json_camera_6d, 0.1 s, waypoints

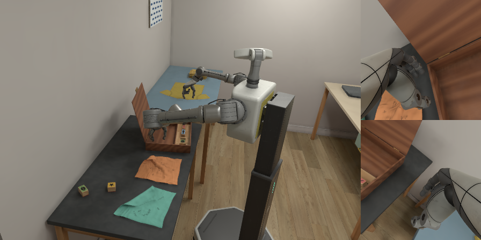R 68 -189 2358, 4 93 35, -100 5 -1, 34, tips 13 16 134, 16 85 135, 7 47 80, -11 43 71. L -147 119 1927, -5 88 47, 99 -2 14, 56, tips 13 -15 134, 25 -87 136, 7 -87 136, -12 -87 131. Base. Camera 1118, 4 -88 -46
{"right": {"position": [0.068, -0.189, 2.358], "rotation": [0.024, 0.354, -0.935, -0.999, 0.050, -0.007], "gripper": 0.034, "thumb": [0.013, 0.016, 0.134], "index": [0.016, 0.085, 0.135], "middle": [0.007, 0.047, 0.080], "ring": [-0.011, 0.043, 0.071]}, "left": {"position": [-0.147, 0.119, 1.927], "rotation": [-0.134, -0.467, 0.874, 0.990, -0.022, 0.141], "gripper": 0.056, "thumb": [0.013, -0.015, 0.134], "index": [0.025, -0.087, 0.136], "middle": [0.007, -0.087, 0.136], "ring": [-0.012, -0.087, 0.131]}, "base": [0.000, 0.000, 0.000]}

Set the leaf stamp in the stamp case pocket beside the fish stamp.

{"right": {"position": [0.068, -0.189, 2.358], "rotation": [0.024, 0.354, -0.935, -0.999, 0.051, -0.007], "gripper": 0.035, "thumb": [0.012, 0.015, 0.134], "index": [0.017, 0.085, 0.135], "middle": [0.007, 0.047, 0.081], "ring": [-0.011, 0.043, 0.072]}, "left": {"position": [-0.217, 0.154, 1.854], "rotation": [-0.191, -0.464, 0.865, 0.980, -0.049, 0.190], "gripper": 0.056, "thumb": [0.013, -0.015, 0.134], "index": [0.025, -0.087, 0.136], "middle": [0.007, -0.087, 0.136], "ring": [-0.012, -0.087, 0.131]}, "base": [0.000, 0.000, 0.000]}
